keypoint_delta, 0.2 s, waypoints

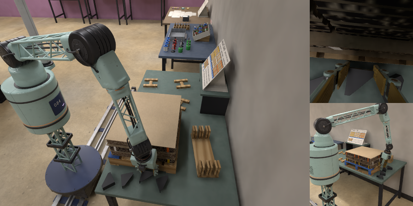R -66 1017 613, 5 98 21, 97 -1 -22, 72. Base. Camera 1055, -2 63 78, 100 3 0

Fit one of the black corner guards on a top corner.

R500499496506501499494501502 B500500500
